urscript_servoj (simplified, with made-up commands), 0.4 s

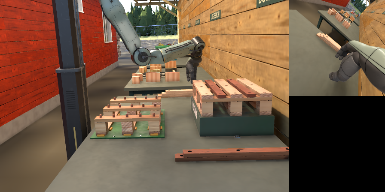R joints -7 20 84 36 -94 -71, 586 190 164, 0 0 -100, 10 99 0, 67, tips 20 13 148, 27 99 150, 5 99 150, -16 99 146. Torso joints 817. Base. Camera 117 -1461 459, 10 97 -22, 99 -11 -5
servoj([-0.1270, 0.3540, 1.4739, 0.6285, -1.6402, -1.2352])
rq_move(107)
set_thumb([0.020, 0.013, 0.148])
set_index([0.027, 0.099, 0.150])
set_middle([0.005, 0.099, 0.150])
set_ring([-0.016, 0.099, 0.146])
set_torso([0.817])
set_base([0.000, 0.000, 0.0000])

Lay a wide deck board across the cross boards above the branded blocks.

servoj([-0.1276, 0.3577, 1.4791, 0.6289, -1.6478, -1.2289])
set_thumb([0.020, 0.014, 0.149])
set_index([0.027, 0.098, 0.150])
set_torso([0.794])
set_base([0.000, 0.000, 0.0001])
